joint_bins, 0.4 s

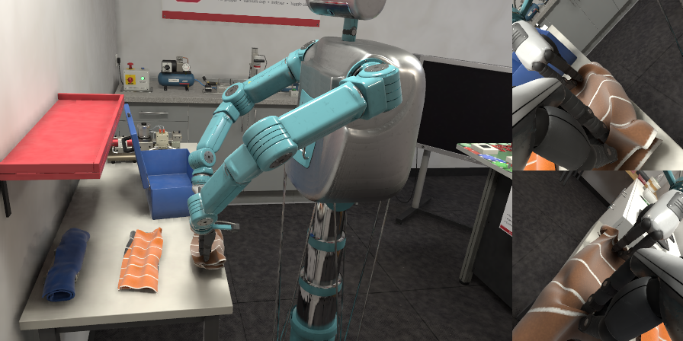R joints 56 25 -100 73 96 -29 -51, 390 -50 63, 0 0 -100, 8 100 0, 0, tips 15 32 124, 21 45 124, 4 45 125. L joints 73 20 -133 68 -20 25 78, 401 99 63, 0 0 -100, 8 100 0, 1, tips 14 -32 125, 21 -48 125, 3 -47 125. Torso joints 539. Base. Camera 512 1192 768, -20 -91 -37, -98 19 6

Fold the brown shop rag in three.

117 123 136 112 137 128 109 0 128 128 128 128 128 128 128 128 128 116 123 134 109 128 136 120 0 128 128 128 128 128 128 128 128 128 128 128 128 128
